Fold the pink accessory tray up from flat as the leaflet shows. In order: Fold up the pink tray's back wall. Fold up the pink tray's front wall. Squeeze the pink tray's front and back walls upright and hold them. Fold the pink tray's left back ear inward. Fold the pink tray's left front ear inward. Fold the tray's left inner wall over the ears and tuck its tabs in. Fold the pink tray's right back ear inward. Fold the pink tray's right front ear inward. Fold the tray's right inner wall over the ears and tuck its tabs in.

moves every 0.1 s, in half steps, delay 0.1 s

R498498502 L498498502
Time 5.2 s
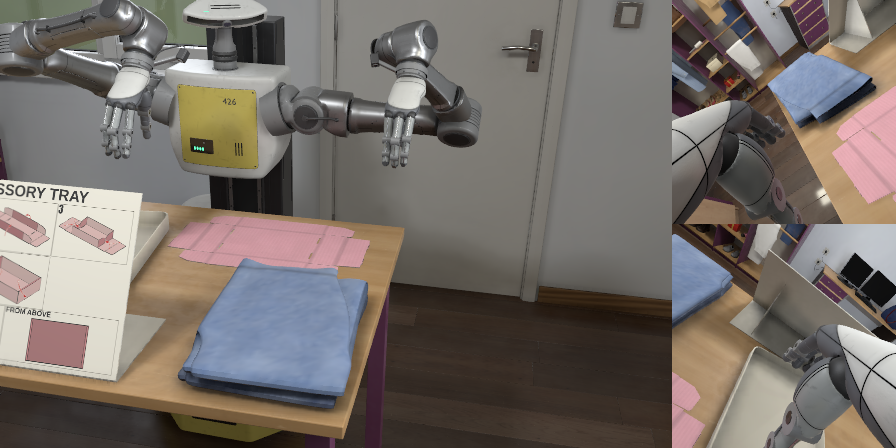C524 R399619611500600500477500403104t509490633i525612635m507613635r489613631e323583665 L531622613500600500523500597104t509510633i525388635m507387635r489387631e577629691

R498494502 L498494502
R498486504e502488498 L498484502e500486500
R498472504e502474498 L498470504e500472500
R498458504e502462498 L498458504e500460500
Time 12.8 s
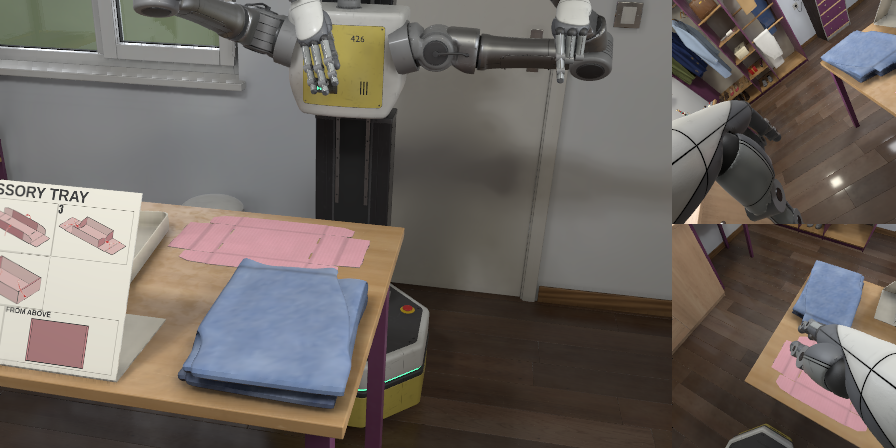C524 R504581651553572545499553415039t530604601i529655604m505665611r481656605e398553680 L616583633500600500520500598073t509510633i516389635m507453580r489457571e659591713

R535432546557516439500e468536508
R526416530563522435500e466538510
R516402510571526433500e464540512
R500394486575532435500e464540514
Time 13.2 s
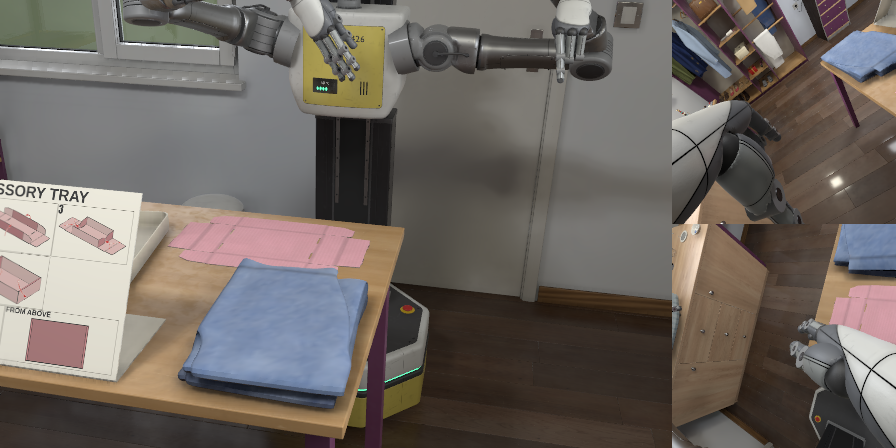C524 R511562657581518555520581444039t530604601i529655604m505665611r481656606e391560683 L616583633500600500520500598073t509510633i516389635m507453580r489457571e659591713

R481392456579536435500e464540516
R463398426585540435500e462542520
R443414399591544437500e464544520
R420436373595548441500e462544524
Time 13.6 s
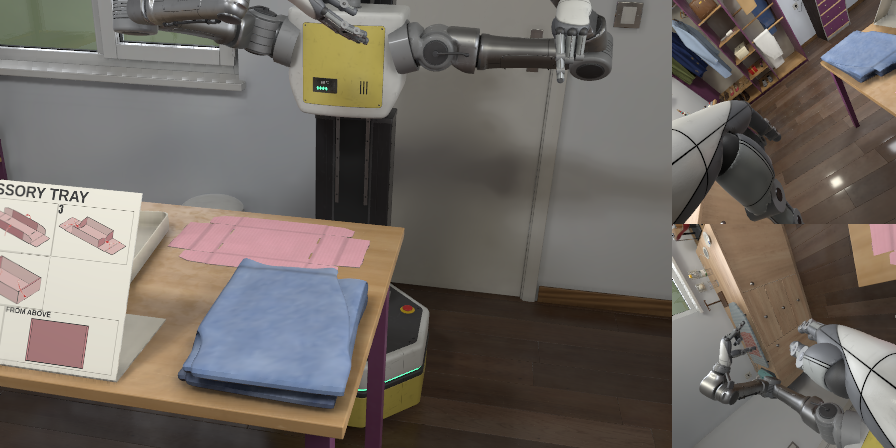C524 R505539642586455522549586486039t530604601i529654604m505665611r481656606e383567687 L616583633500600500520500598073t509510633i516389635m507453580r489457571e659591713

R402466355599548445500e464538526
R388504347601548447500e466540526
R382538349603548451500e468538526
R388568361601546457500e474526524
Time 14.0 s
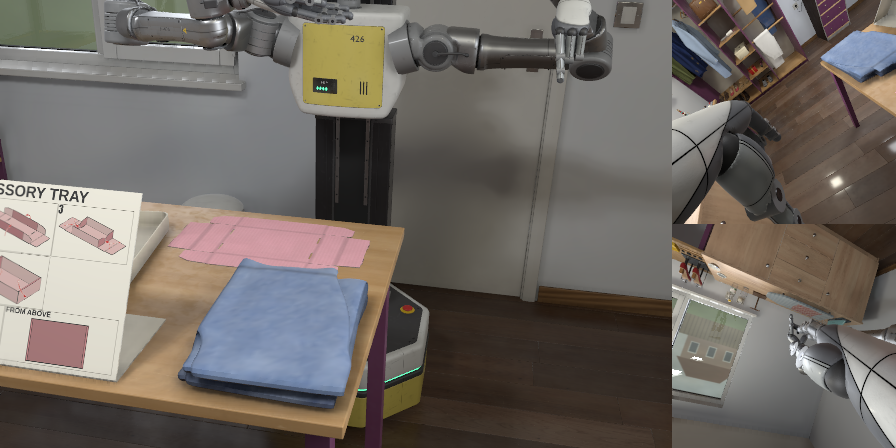C524 R482537608560435454578559518039t530604601i529655604m505665611r481656606e376573693 L616583633500600500520500598073t509510633i516389635m507453580r489457571e659591713

R407590385602544463500e482516518
R437608413600538471500e492508508
R457622441598534479500
R460646460600532487500e500502500
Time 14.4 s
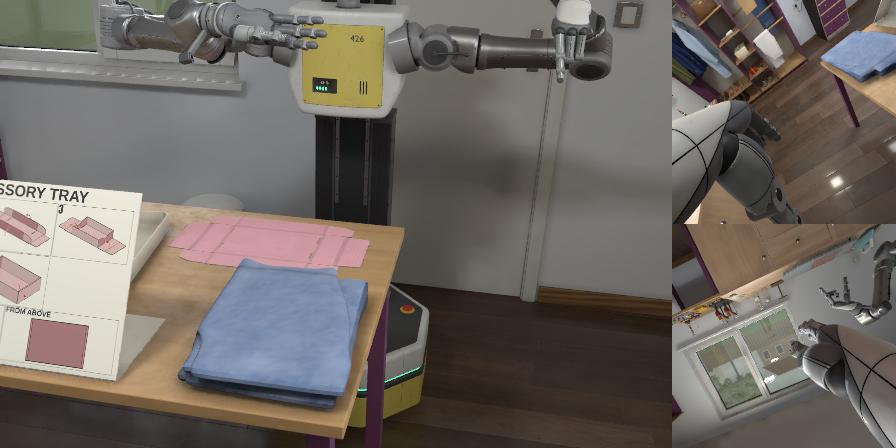C524 R466560586530476408594524524039t530604601i529655604m505665611r481656606e374576695 L616583634500600500520500598073t509510633i516389635m507453580r489457571e659591713

R442670477606536491500e498502502
R420688497608538493500e494506506
R406692521606538493500e492510508
R409680545600536495500e492514508
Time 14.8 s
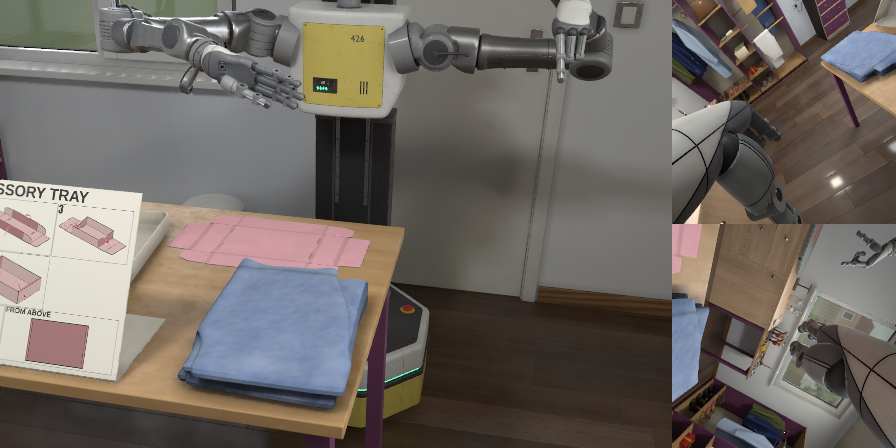C524 R450601584506546411600503508039t530604601i529655604m505665611r481656606e372578697 L616583633500600500520500598073t509510633i516389635m507453580r489457571e659591713

R421656565594532497500e494514506
R433632579586528497500e494514506
R445608587578524495500e494512506
R459584587570520495500e496512504
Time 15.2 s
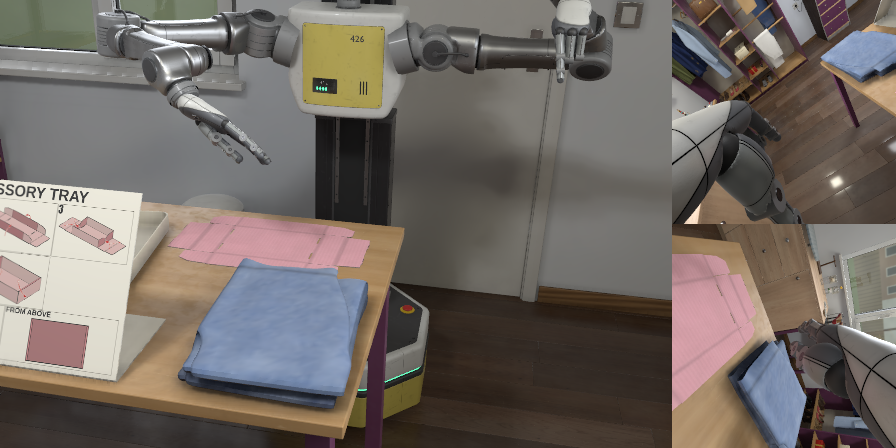C524 R436633602494589455599501489039t530604601i529655604m505665611r481656606e370581700 L616583633500600500520500598073t509510633i516389635m507453580r489457571e659591713

R469564580560514497500
R475546570550510497500
R481532558540508498500
R487520546530506498500
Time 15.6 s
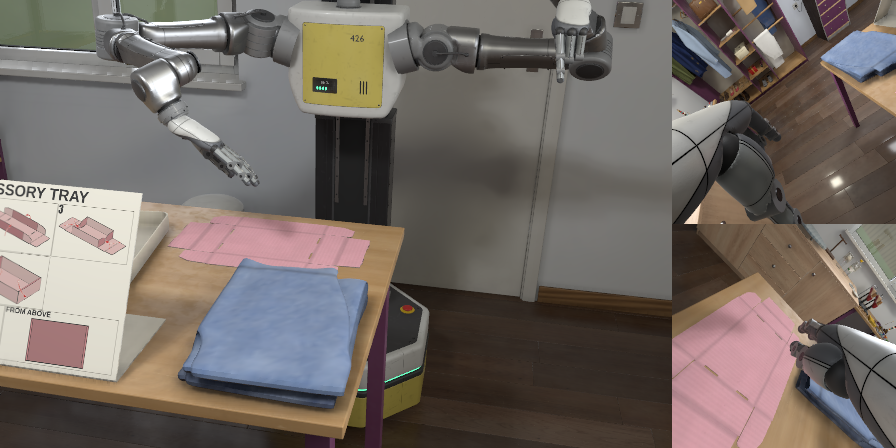C524 R430645618495599491598504481039t530604601i529655604m505665611r481656606e369582702 L616583633500600500520500598073t509510633i516389635m507453580r489457571e659591713

R492512532520504500500
R496506518512502500500
hold
R498498502
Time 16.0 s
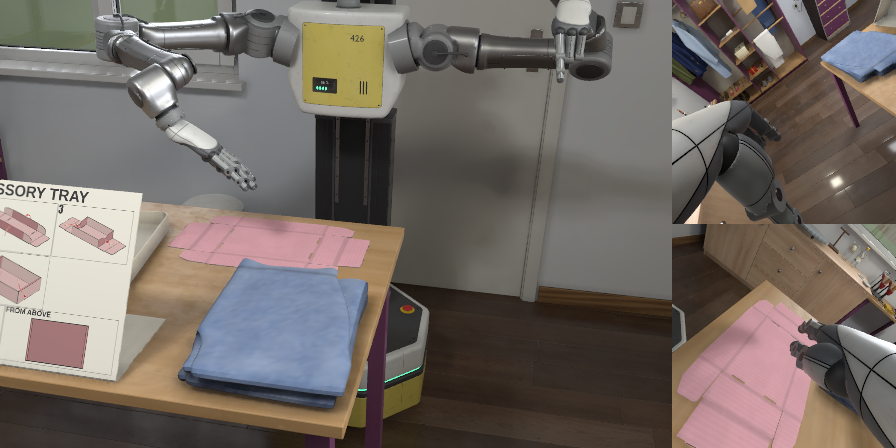C524 R430647623495600501598505480039t530604601i529655604m505665611r481656606e369583702 L616583633500600500520500598073t509510633i516389635m507453580r489457571e659591713

hold
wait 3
R498498504
R496496504
hold
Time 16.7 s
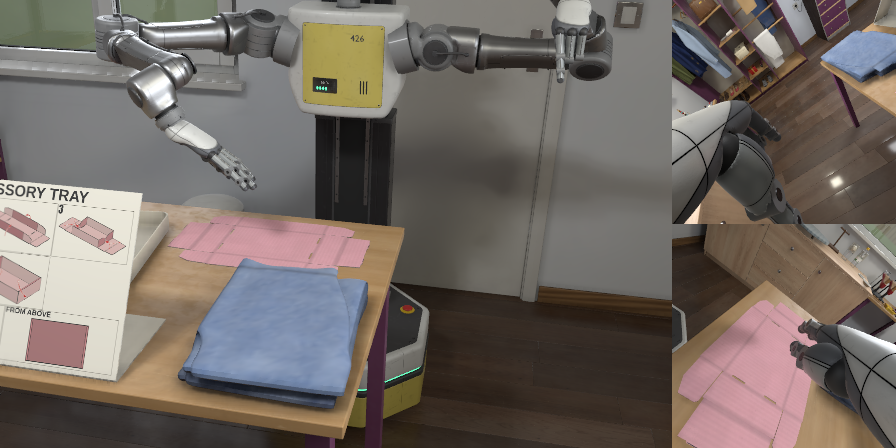C524 R429646623495600501598505480039t530604601i529655604m505665611r481656606e368583702 L616583633500600500520500598073t509510633i516389635m507453580r489457571e659591713

hold
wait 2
Le498510488
Le496520480
Lt500498500i500501500e494524474
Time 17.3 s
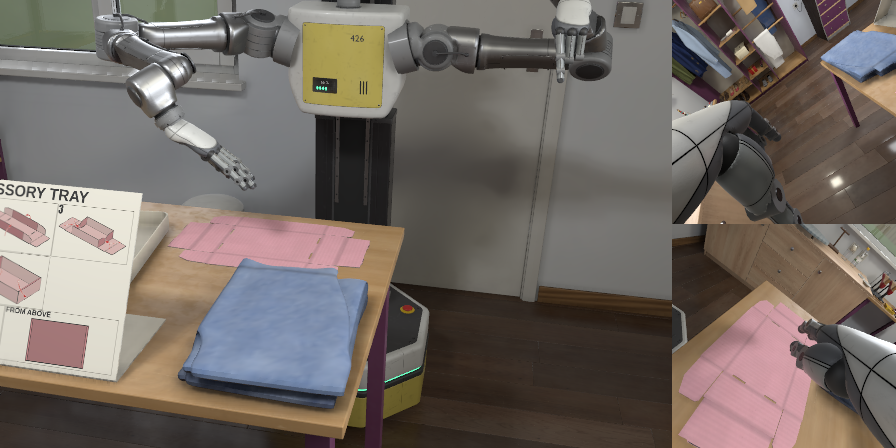C524 R429646623495600501598505480039t530604601i529655604m505665611r481656606e368583702 L616583634500600500520500598073t509510633i516389635m507453580r489457571e659593711

R500504502 L510512488504492504500t501494501i500504501
R500510504 L528532466508480508500t501492500i500506500e500498500
R500514504 L529554448514470510500t502490500i500506499e502484506
R498514502 L519566440516468510500t502490500i500507499
